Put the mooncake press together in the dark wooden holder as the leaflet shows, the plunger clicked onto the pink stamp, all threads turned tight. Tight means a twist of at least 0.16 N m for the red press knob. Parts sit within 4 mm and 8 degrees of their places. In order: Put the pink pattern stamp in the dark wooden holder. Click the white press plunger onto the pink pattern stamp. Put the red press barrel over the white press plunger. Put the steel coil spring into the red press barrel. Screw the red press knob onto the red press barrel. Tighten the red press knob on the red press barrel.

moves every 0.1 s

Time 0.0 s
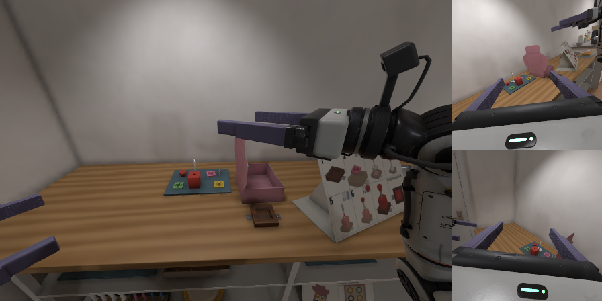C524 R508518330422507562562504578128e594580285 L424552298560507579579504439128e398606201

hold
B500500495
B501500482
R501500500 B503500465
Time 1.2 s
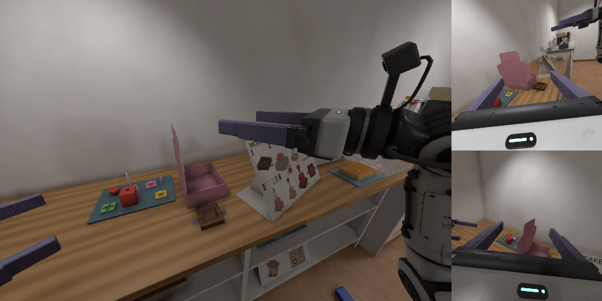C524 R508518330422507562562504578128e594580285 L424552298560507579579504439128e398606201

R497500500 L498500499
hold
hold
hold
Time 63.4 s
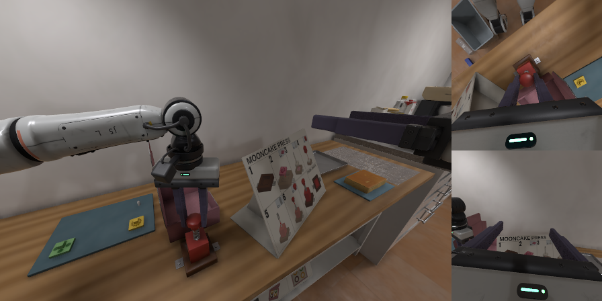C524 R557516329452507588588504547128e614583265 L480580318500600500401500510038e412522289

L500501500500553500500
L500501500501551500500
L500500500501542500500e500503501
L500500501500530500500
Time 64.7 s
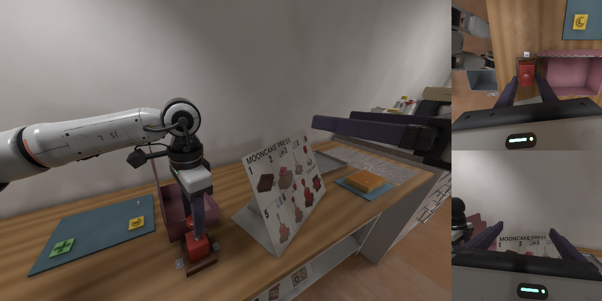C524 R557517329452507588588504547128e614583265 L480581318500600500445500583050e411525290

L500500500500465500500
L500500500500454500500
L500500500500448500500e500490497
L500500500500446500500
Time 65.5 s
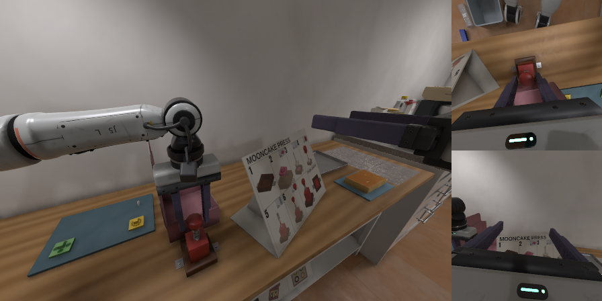C524 R557516329452507588588504547128e614583265 L480581318499600500413499450050e412519288

L500500500500447499500
L500500500500447500500
L500500500500446500500
L500500500500446500500e501489496
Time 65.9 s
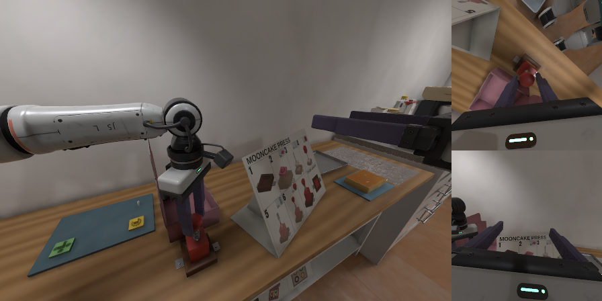C524 R557517329452507588588504547128e614583265 L480581318500600500479500402050e412515287

L500500500500446500500
L500500500500446500500
L500500500500446500500
L500499499500446500500e502487494
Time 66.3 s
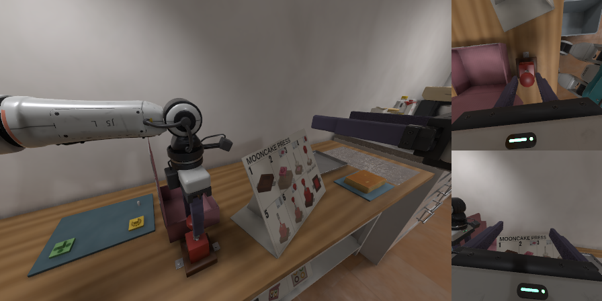C524 R557517329452507588588504547128e614583265 L480581318500600499558500419050e413511285

L500500500501446500500
L500500500501446500500
L500500500500447500500
L500500500500447500500e505486494
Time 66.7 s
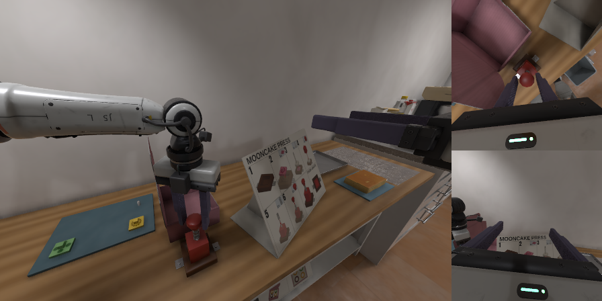C524 R557516329452507588588504547128e614583265 L480581318500600500599500488050e414506283

L500500500500446500500
L500499500500446500500
L500500500500446500500
L500500500500446500500e508485492
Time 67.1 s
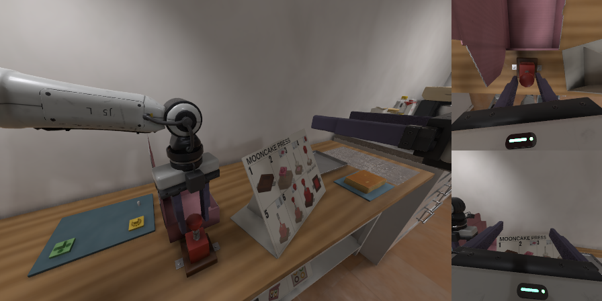C524 R557517329452507588588504547128e614583265 L480581318500600500582500558050e417500280

L501500500500447500500
L500499500500451500500
L500500500500459500500
L500500500500476500500
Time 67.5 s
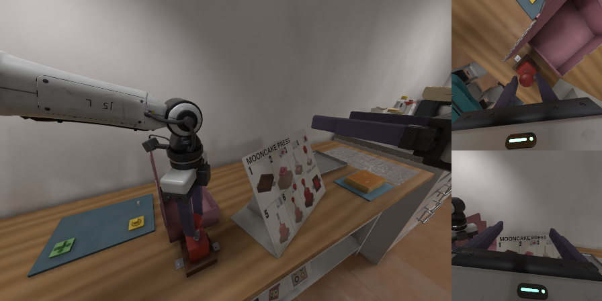C524 R557517329452507588588504547128e614583265 L480581318500600500511500599050e420494277

hold
hold
L500500500500500500483
hold
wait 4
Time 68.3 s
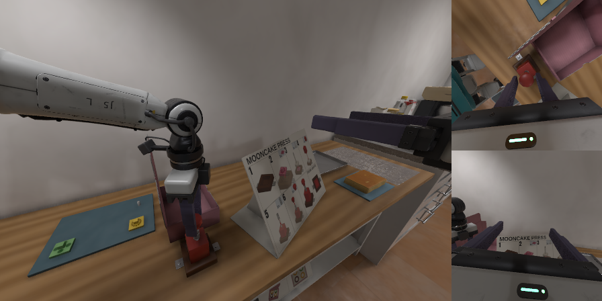C524 R557517329452507588588504547128e614583265 L480581318500600500504500600050e421494277

hold
hold
hold
hold
L500500500500503500500
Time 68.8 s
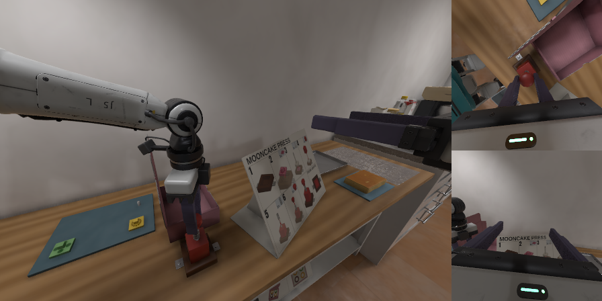C524 R557517329452507588588504547128e614583265 L480581318500600500504500600038e421494276

L500500500500518500490
L500500500500535500500
L500500500500546500500
L500500500500551500500
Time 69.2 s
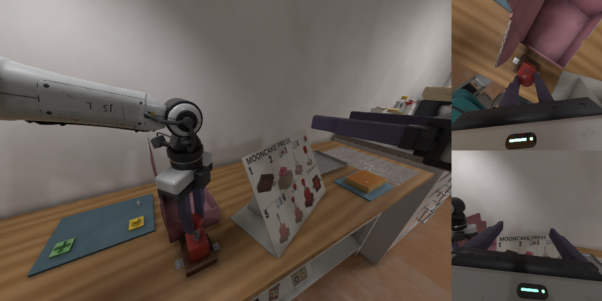C524 R557517329452507588588504547128e614583265 L480581318500600500549500587038e418497279

L500500500500553500500e493512506
L499500500500554500500
L500500500500554500500
L500500500500554500500
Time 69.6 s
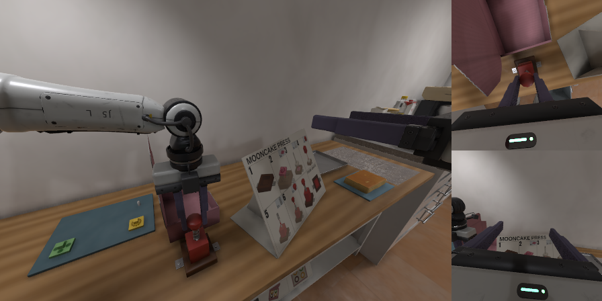C524 R557517329452507588588504547128e614583265 L480581318500600500597500523038e415503282

L500500500500554500500
L500500500500554500500e497510504
L500500500500554500500
L500500500500554500500
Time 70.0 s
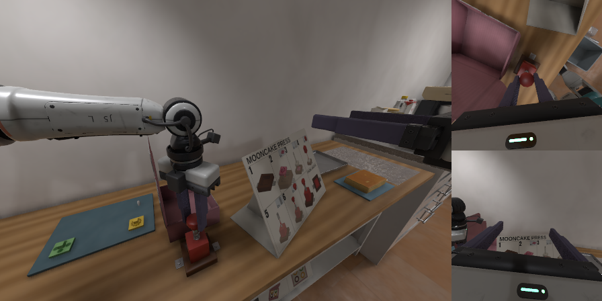C524 R557516329452507588588504547128e614582265 L480580318500600500582500443038e413508284

L499500500500554500500
L499500500500554500500
L500500500500554500500e498508503
L500500501500554500500
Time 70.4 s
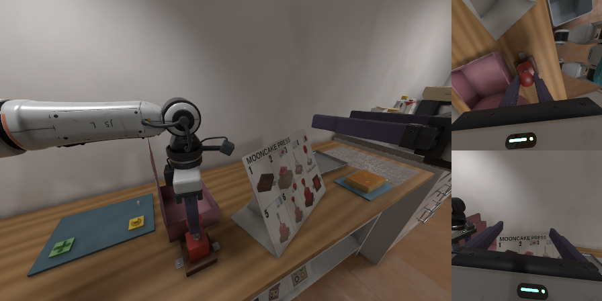C524 R557516329452507588588504547128e614582265 L480581318500600499513499401038e412514286

L500500500500554500500
L500500500501554500500
L500500500501554500500e500507503
L500500501500554500500
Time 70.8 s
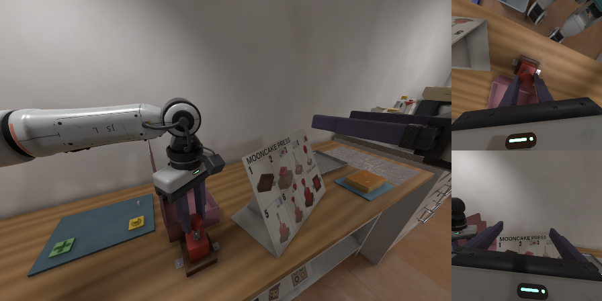C524 R557516329452507588588504547128e614582265 L480581318500600500443500418038e412518288

L500501501500554500500
L500500500501554500500
L501500500501554500500e501505502
L500500500500554500500
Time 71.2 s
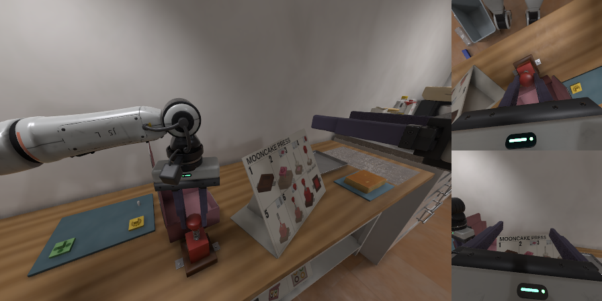C524 R557517329452507588588504547128e614583265 L480581318500600500400500497038e411522289

L500500500500554500500
L500500500500553500500
L500500500500549500500
L500500500500541500500e500504501
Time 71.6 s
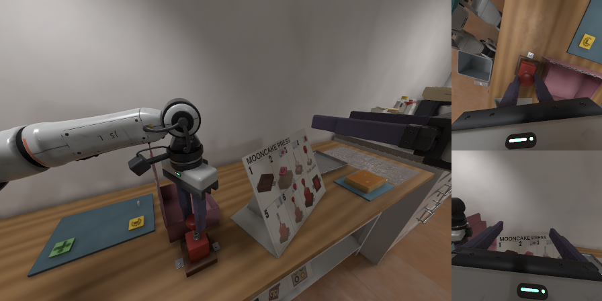C524 R557517329452507588588504547128e614583265 L480581318500600500428500569038e411525290

L500500500500524500500
L500500500500508500500
hold
hold
L500500500500500500512
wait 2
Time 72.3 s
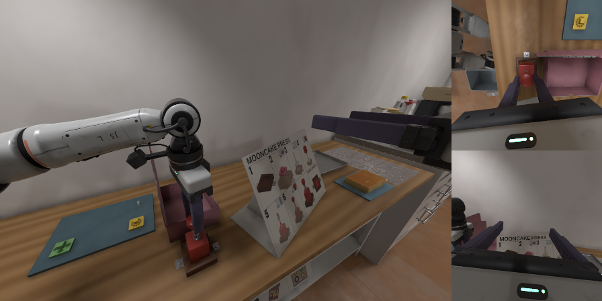C524 R557516329452507588588504547128e614583265 L480581318500600500445500583038e411526290

hold
hold
hold
L500500500500490500500
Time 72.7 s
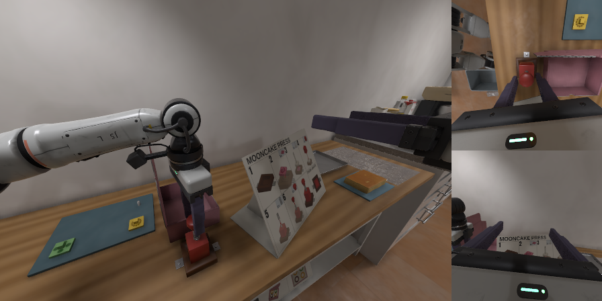C524 R557517329452507588588504547128e614583265 L480581318500600500445500583050e411526290

L500500500500473500500
L500500500500459500500
L500500500500451500500e501491498
L500500500500447500500
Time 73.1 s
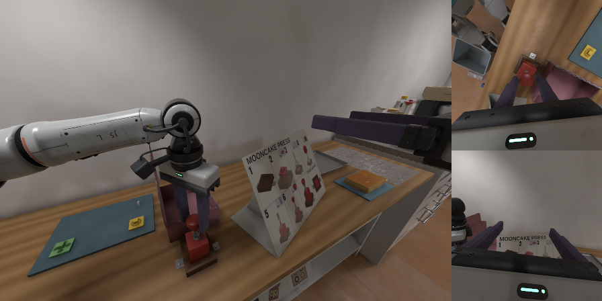C524 R557517329452507588588504547128e614583265 L480581318500600500408500540050e411524289

L500500500500446500500
L500500500500446500500
L500500500500446500500e501490497
L500500500500446500500
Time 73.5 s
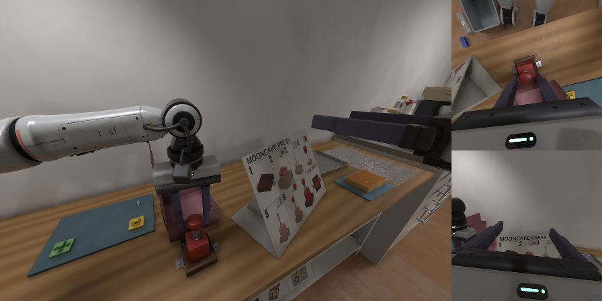C524 R557516329452507588588504547128e614583265 L480581318499600500409500459050e412520288

L501499500500446500500
L500500499500447499500
L500500500500447499500e500490496
L500500500500446500500
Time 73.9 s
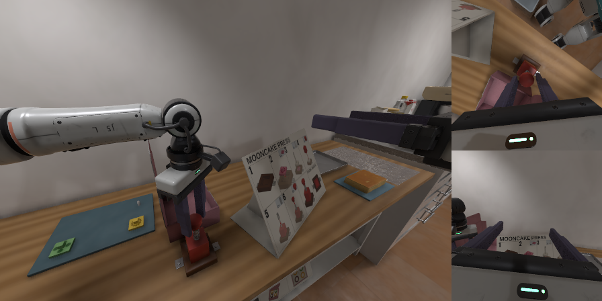C524 R557516329452507588588504547128e614582265 L480581318500600500459500409050e412516287

L501500500500446500500
L500500500500446500500
L500500500500446500500
L500500500500446500500e502487495
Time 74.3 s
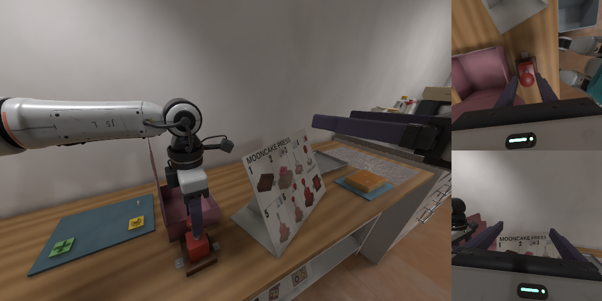C524 R557516329452507588588504547128e614582265 L480581318500600500550500413050e413512286

L500500500500446500500
L500499500500446500500
L500500500500446500500
L500500500500447500500
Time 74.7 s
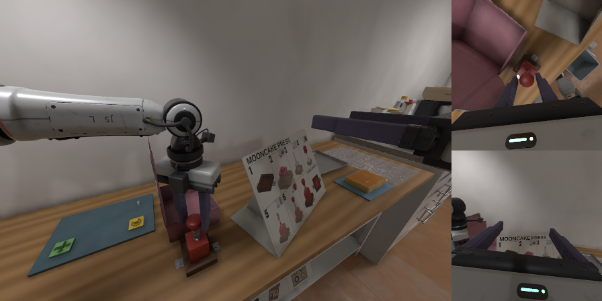C524 R557517329452507588588504547128e614583265 L480581318500600499598500479050e414507284

L500500500501447500500e505485493
L500500500500446500500
L500499500500446500500
L499500500500446500500
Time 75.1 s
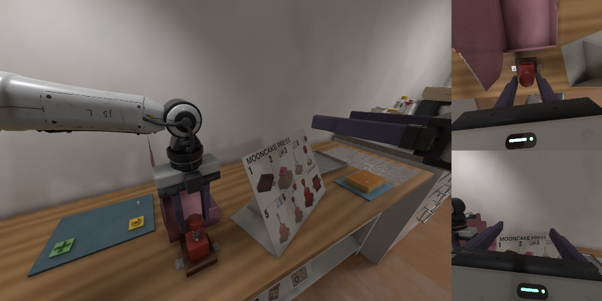C524 R557517329452507588588504547128e614583265 L480581318500600500582500558050e416501281

L500500500500446500500
L500500500500449500500e510485492
L500499500500454500500
L500499500500467500500
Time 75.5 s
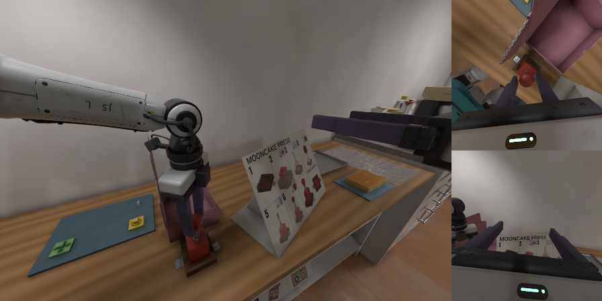C524 R557517329452507588588504547128e614583265 L480581318500600500517500598050e419495277

L500500500500485500500
hold
hold
L500500500500501500483
hold
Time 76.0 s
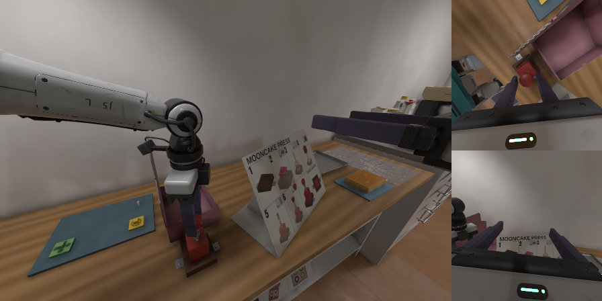C524 R557516329452507588588504547128e614583265 L480581318500600500504499600050e420494277

hold
hold
hold
hold
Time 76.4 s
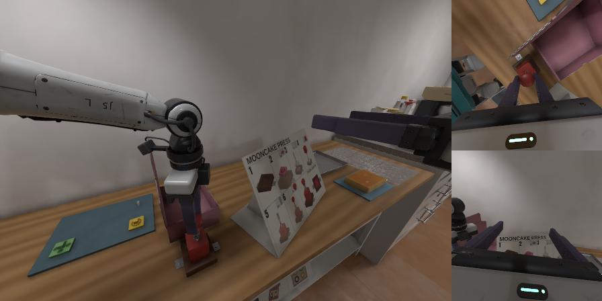C524 R557516329452507588588504547128e614583265 L480581318500600501505499600038e420494277

L500500500500509500500
L500500500500527500500
L500500500500542500490
L500500500500549500500
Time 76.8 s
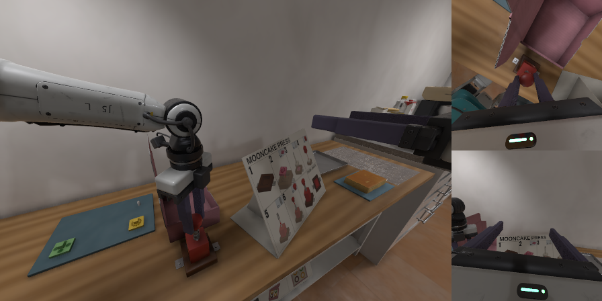C524 R557516329452507588588504547128e614583265 L480581318500600500541499591038e418497278

L500500500500552500500
L500500500500554500500
L500500500500554501500e496511506
L500500500500554501500
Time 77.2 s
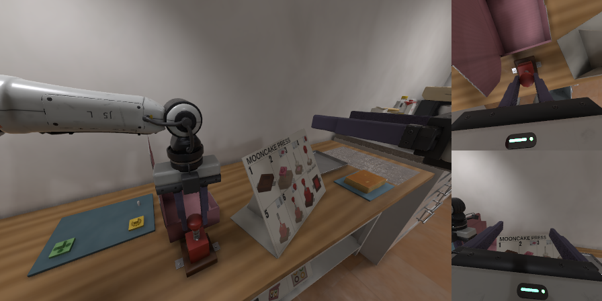C524 R557516329452507588588504547128e614583265 L480581318500600500595500532038e415503282

L499500500500554500500
L499500500500554500500
L499501500500554500500e498509504
L500501500500554501500
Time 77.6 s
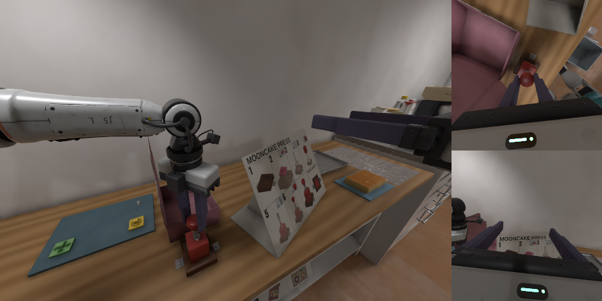C524 R557516329452507588588504547128e614583265 L480581318501600500582499443038e413508284

L500500500500554501500
L499500501500554500500
L499500501500554500500
L500500500501554500500
